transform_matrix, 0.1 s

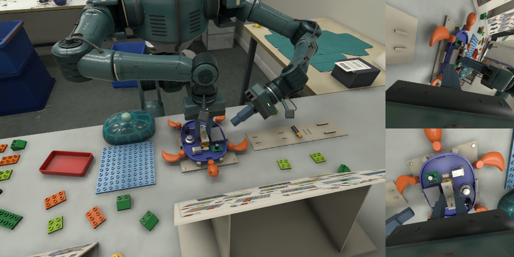R 452 -7 860, 0 1 -100, -10 -99 0, 21. L 449 100 868, 3 -81 -58, 2 -58 81, 0. Base. Camera 874 -155 1316, -68 19 -71, 28 96 -2
right matrix: 0.995 -0.104 -0.002 0.452 -0.104 -0.995 0.005 -0.007 -0.002 -0.005 -1.000 0.860; gripper: 0.021
left matrix: 0.999 0.019 0.033 0.449 0.038 -0.582 -0.813 0.100 0.004 0.813 -0.582 0.868; gripper: 0.000
base: 0.000 0.000 0.000

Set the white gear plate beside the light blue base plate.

right gripper: 0.000
